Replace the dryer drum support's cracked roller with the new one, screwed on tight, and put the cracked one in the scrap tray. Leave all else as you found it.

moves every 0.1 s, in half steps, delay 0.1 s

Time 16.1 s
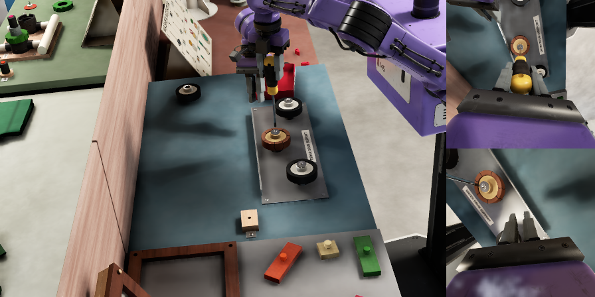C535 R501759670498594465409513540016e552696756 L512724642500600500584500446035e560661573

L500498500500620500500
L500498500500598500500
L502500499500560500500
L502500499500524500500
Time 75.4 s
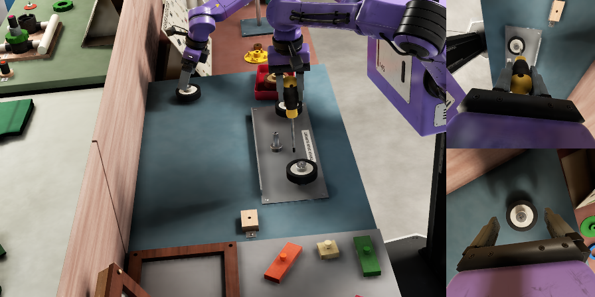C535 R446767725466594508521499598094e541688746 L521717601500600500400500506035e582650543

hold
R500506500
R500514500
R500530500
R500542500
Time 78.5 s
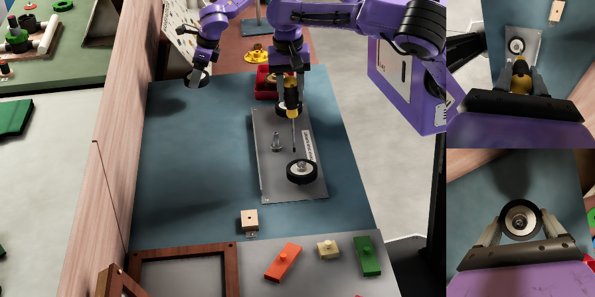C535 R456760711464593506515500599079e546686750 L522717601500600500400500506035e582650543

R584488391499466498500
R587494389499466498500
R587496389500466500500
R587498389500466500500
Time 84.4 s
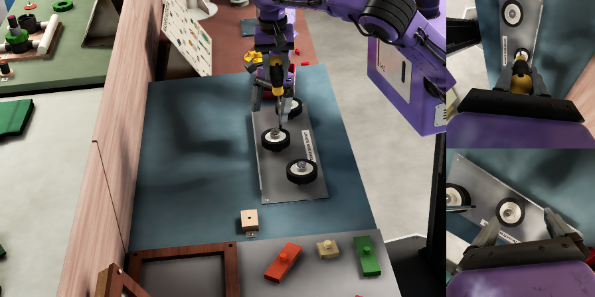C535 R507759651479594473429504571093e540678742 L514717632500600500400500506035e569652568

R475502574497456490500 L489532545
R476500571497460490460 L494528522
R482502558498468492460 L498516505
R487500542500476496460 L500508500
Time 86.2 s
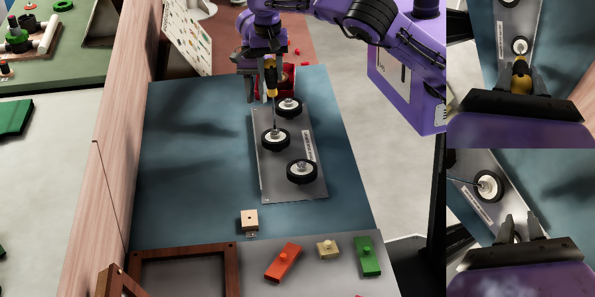C535 R501760670498594466410513541030e551689754 L512726642500600500400500506035e563657577

L500504500500530500500
L500504500500566500500
L500504500500600500500e491508496
L500504500500622500500
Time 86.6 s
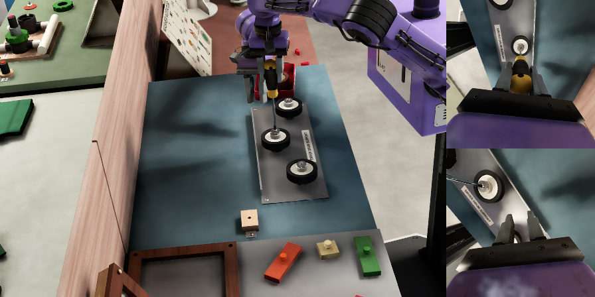C535 R501760670498594466410513541030e551689754 L512726642500600501404500528035e562657576

L500504500500630500500
L502504499500632500500
L500504500500632500500
L502504499500632500500
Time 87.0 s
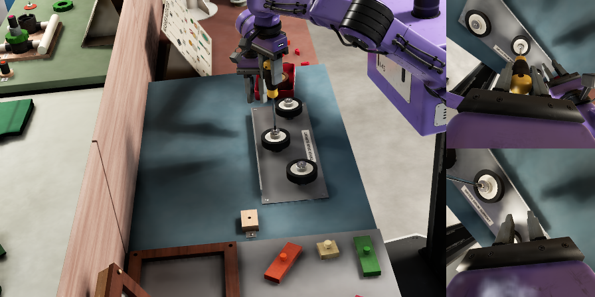C535 R501760670498594466410513541030e551689754 L512726642500600501449500586035e560659575

L499504498500632500500
L499504498500632500500
L499504498499632498500
L500504500500632500500e495506498
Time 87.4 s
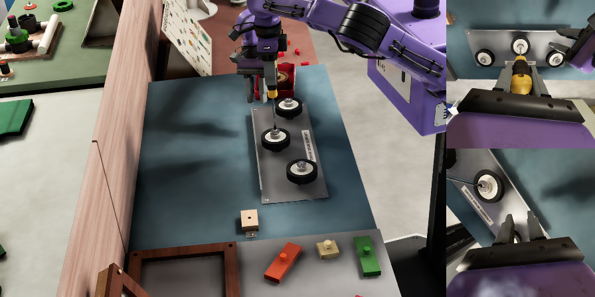C535 R501760670498594466410513541030e551689754 L512726642500600500524500597035e559662573

L500504500500632500500
L502504499500630500500
L500504500500630500500
L499504498500632500500
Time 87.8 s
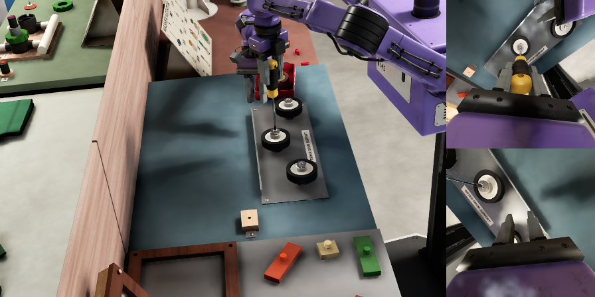C535 R501760670498594466410513541030e551689754 L512726642500600500585500552035e558663573

L499504498500632500500
L499504498500632500500
L500504500500632500500
L500504500500632500500
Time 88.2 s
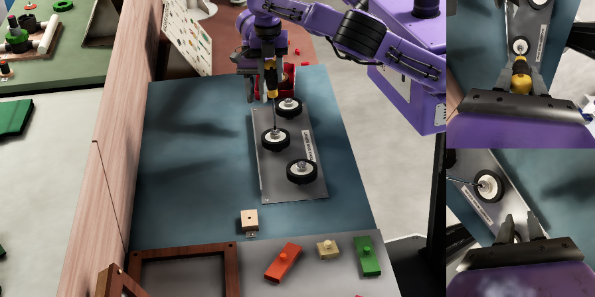C535 R501760670498594466410513541030e551689754 L512726642500600500598500478035e557664572

L500504500500632500500
L500504500500632500500e499502498
L500504500500632500500
L500504500500632500500
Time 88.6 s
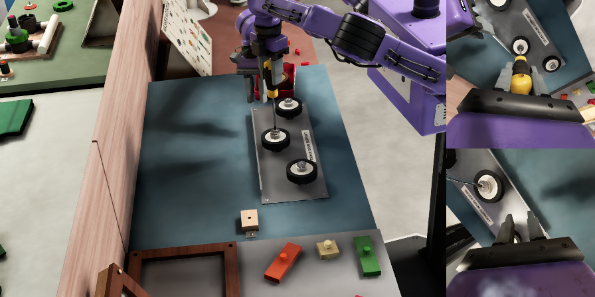C535 R501760670498594466410513541030e551689754 L512726642499600500554500416035e556666571

L500504500500624500500
L500504500500588500500
L500504500500548500500
hold
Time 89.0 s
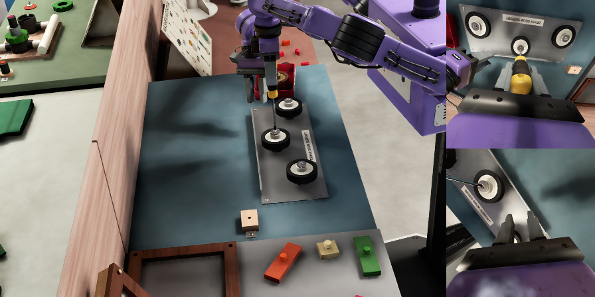C535 R501760670498594466410513541030e551689754 L512726642499600500492500400035e556666570

hold
hold
L500504500500510500500
L500502500500518500500
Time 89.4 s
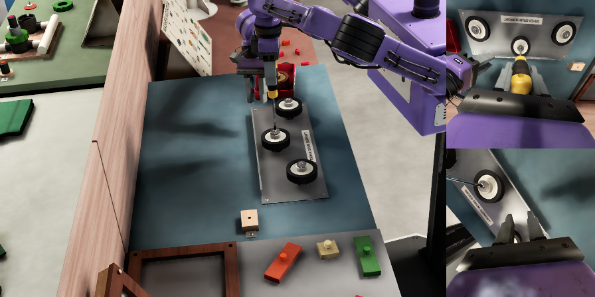C535 R501760670498594466410513541030e551689754 L512726642499600500488500401035e556666570

L500496500500504500500
L500490500500476500500
L500488500500430500500
L500490500500394500500
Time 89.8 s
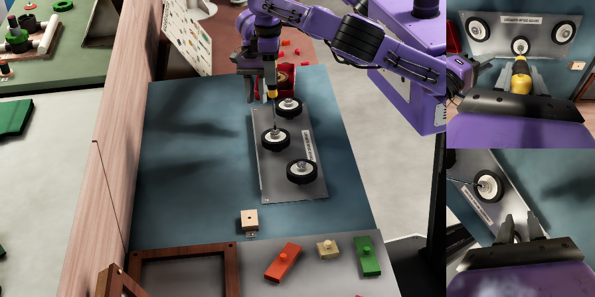C535 R501760670498594466410513541030e551689754 L512726642499600500491500400035e556666570

L502496499500370500500
L502498499500362500500e507490508
L500498500500360500500
L500498500500360500500
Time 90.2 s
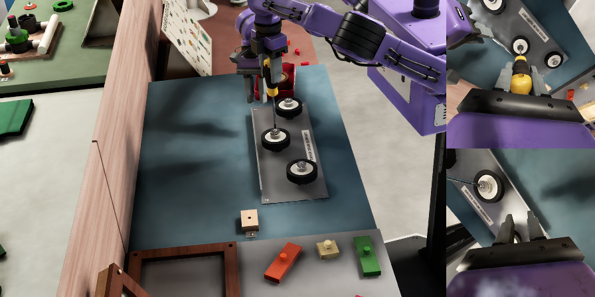C535 R501760670498594466410513541030e551689754 L512725642499600499561500421035e556665571

L500500500500362500500
L502500499500362500500
L502500499500362500500
L500498500500360500500e508488507
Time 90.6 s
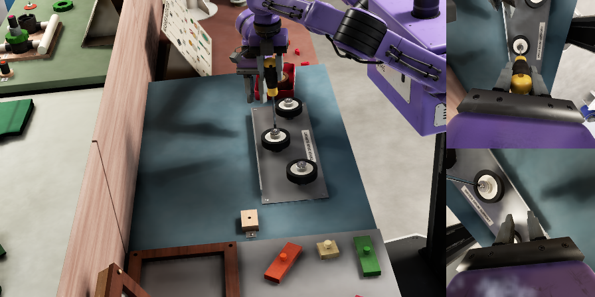C535 R501760670498594466410513541030e551689754 L512725642500600499600500491035e557664572

L500498500500360500500
L500498500500360500500
L502500499500360500500
L500500500500360500500
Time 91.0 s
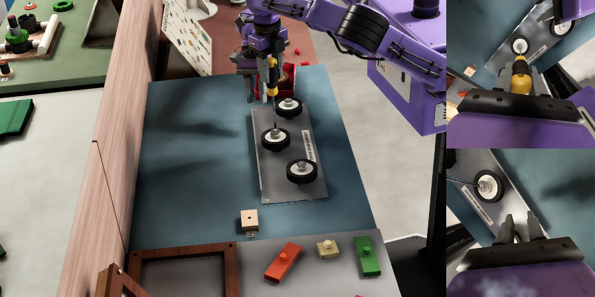C535 R501760670498594466410513541030e551689754 L512725642501600500574499568035e558662573

L499500498498360501500
L500498500498362501500e511486508
L502498499500362500500
L500498500500360500500
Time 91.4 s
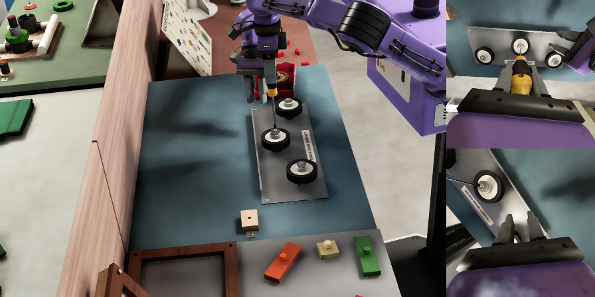C535 R501760670498594466410513541030e551689754 L512725642501600500500500600035e559661574

L500500500500360500500
L500500500500360500500e513484511
L500500500500360500500
L502500499500366500500
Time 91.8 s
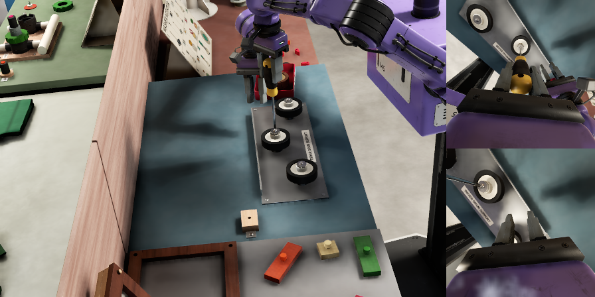C535 R501760670498594466410513541030e551689754 L512725642500600501426500567035e561659575

L503506501500390500500
L502512499500424500500
L500512500500472500500
L499506498500514500500
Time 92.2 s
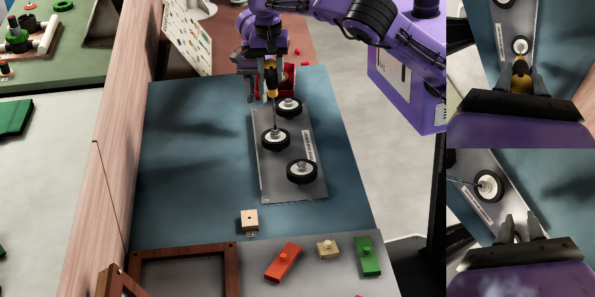C535 R501760670498594466410513541030e551689754 L512726642500600501401500513035e563657576

L500502500500562500500
L500502500500600500500
L500504500500624500500
L500504500500632500500e489514492
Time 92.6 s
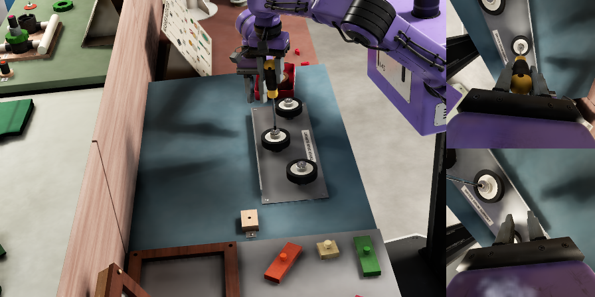C535 R501760670498594466410513541030e551689754 L512726642500600501412500547035e562658576

L501504497500634500500
L502504499500636500500
L500504500500636500500
L499504498499634498500
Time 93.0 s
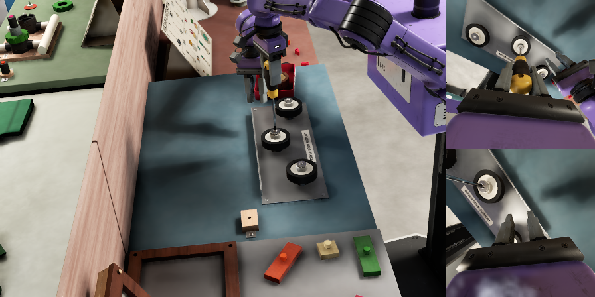C535 R501760670498594466410513541030e551689754 L512726642500600500471500596035e560660574

L499504498499634498500
L501504497499634498500e494508497
L501504497500634500500
L501504497500634500500
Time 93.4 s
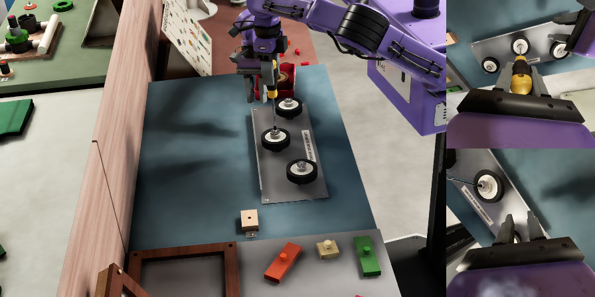C535 R501760670498594466410513541030e551689754 L512726642500600500547500588035e558662573

L499504498499636498500
L499504498499636498500
L500504500499636498500
L502504499500634500500
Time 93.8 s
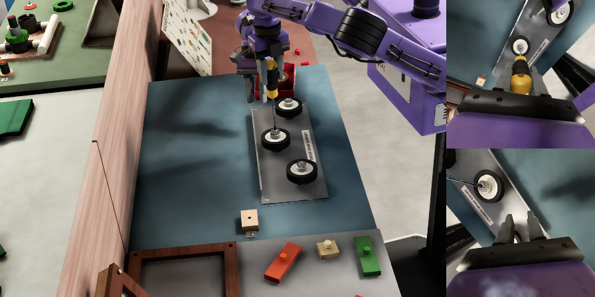C535 R501760670498594466410513541030e551689754 L512727642500600500596500529035e557664572

L502504499500634500500
L501504497500628500500e499502498
L499504498499592498500
hold
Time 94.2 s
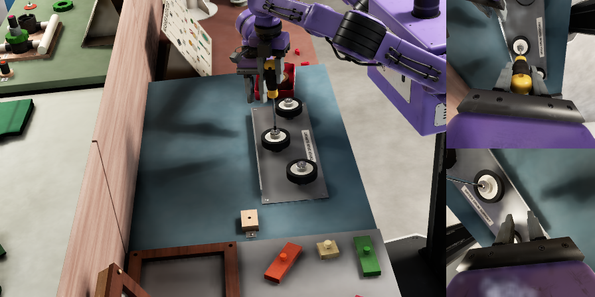C535 R501760670498594466410513541030e551689754 L512727642499600500589500454035e556665571

hold
L502502499498504501500
hold
hold
